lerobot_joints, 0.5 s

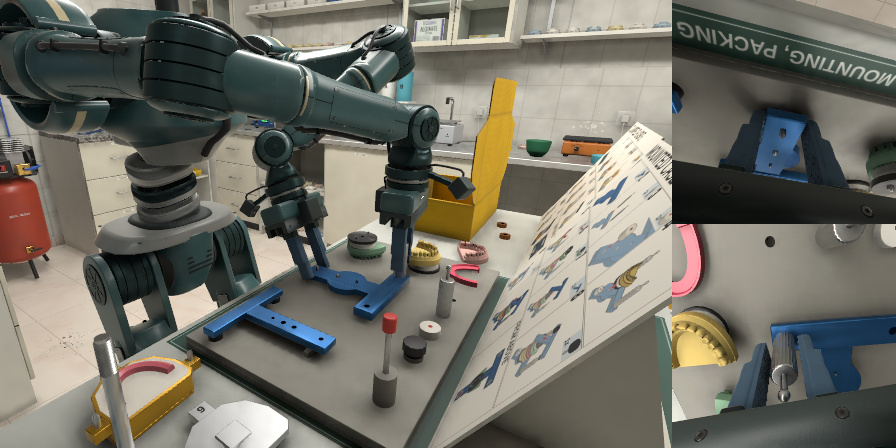R joints 89 1 -102 69 -87 78 60, 488 52 64, 0 0 -100, 14 -99 0, 27. L joints 100 4 -123 121 -121 70 -54, 355 -2 34, 42 0 -91, 1 100 0, 36. Torso joints 466. Base. Camera 696 -471 317, -51 79 -33, 84 54 2
{"right_j1.pos": 89.1, "right_j2.pos": 0.8, "right_j3.pos": -102.1, "right_j4.pos": 69.2, "right_j5.pos": -86.5, "right_j6.pos": 78.2, "right_j7.pos": 60.4, "right_grip.pos": 25, "left_j1.pos": 100.3, "left_j2.pos": 4.2, "left_j3.pos": -122.6, "left_j4.pos": 120.5, "left_j5.pos": -121.4, "left_j6.pos": 70.2, "left_j7.pos": -54.1, "left_grip.pos": 32, "t1.pos": 465.8, "forward.pos": 0.0, "left.pos": 0.0, "turn_left.pos": 0.0}

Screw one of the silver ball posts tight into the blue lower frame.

{"right_j1.pos": 88.4, "right_j2.pos": 0.9, "right_j3.pos": -101.0, "right_j4.pos": 69.1, "right_j5.pos": -87.5, "right_j6.pos": 79.0, "right_j7.pos": 0.8, "right_grip.pos": 25, "left_j1.pos": 100.3, "left_j2.pos": 4.2, "left_j3.pos": -122.6, "left_j4.pos": 120.5, "left_j5.pos": -121.4, "left_j6.pos": 70.2, "left_j7.pos": -54.1, "left_grip.pos": 27, "t1.pos": 465.8, "forward.pos": -0.2, "left.pos": 0.1, "turn_left.pos": 0.0}
